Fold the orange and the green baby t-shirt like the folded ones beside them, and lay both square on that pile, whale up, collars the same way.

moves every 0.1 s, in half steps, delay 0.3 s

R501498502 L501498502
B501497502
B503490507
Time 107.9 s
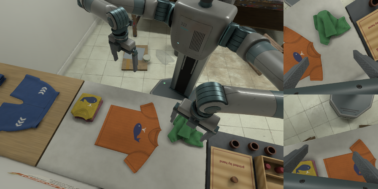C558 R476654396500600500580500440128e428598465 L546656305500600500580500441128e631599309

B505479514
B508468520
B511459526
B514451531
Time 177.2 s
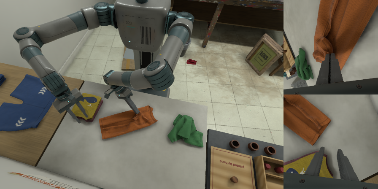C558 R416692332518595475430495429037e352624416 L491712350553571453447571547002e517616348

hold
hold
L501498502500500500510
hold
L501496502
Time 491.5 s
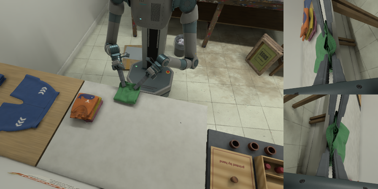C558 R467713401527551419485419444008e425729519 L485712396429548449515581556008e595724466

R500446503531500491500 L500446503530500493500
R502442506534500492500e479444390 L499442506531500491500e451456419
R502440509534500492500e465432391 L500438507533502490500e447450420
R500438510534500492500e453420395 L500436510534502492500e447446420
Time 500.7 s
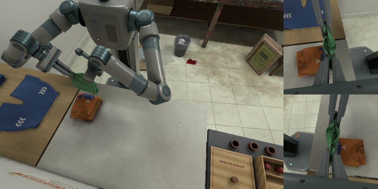C558 R404663382549587499474514404008e312655414 L422663377449582525526487596008e520663355

R498522491531502491500e497498502 L497522490531502491500
R497522490530502493500e498500501 L498524491528502491500e495510504
R497524490528502491500 L497524490528500491500e503498500
R499528488527502492500 L498526487527500492500e503498500
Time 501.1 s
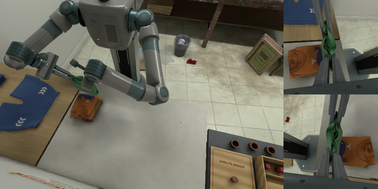C558 R404667380553583514473533409008e312657414 L421666375454578542527467591008e518666356

R498530487524500492500 L498528484525500493500
R498530484522500493500 L497530482522500493500
R495530481521500494500 L495530481522500493500
R495530476521500494500e516508488 L495530476520500493500
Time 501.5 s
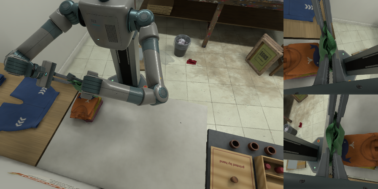C558 R403671378557578526474548416008e313659414 L421670373458573554526453584008e518666356

R492532473519500495500e510494487 L494532472518500494500
R493532470516500495500e512494486 L493532470516498495500e483500498
R493532468515500496500 L491532469514498495500e488490494
R493532468512500496500 L493532468512500496500e484486492
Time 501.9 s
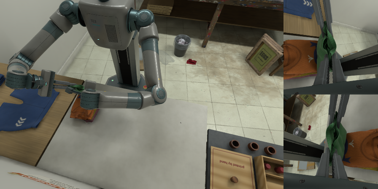C558 R402676375560571537477560423008e316663413 L420676369461566564524440577008e516669357

R493534468510500497500e521502481 L493532468510500497500
R493534470510500497500e515488481 L493532468510500497500
R492530473509502498500 L492530473508500497500
R493526475509502498500 L495528476508500497500e478494497
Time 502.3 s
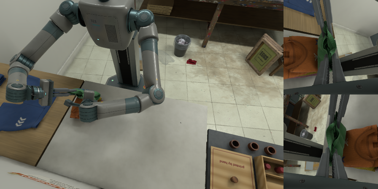C558 R400683368563564544479568430008e319663410 L418683363463561571521432570008e512668356

R495522481 L497522482506500498500e484488495
R498518487504500499500 L498518487e488486494
R498512491 L497512490502500499500e490490497
R500508493503500500500 L498508494502498499500
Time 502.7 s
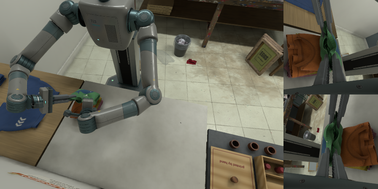C558 R399688364564561547480572434008e321662408 L417688358464557574521428566008e509669356

L500504497
hold
hold
R500498503502500499500
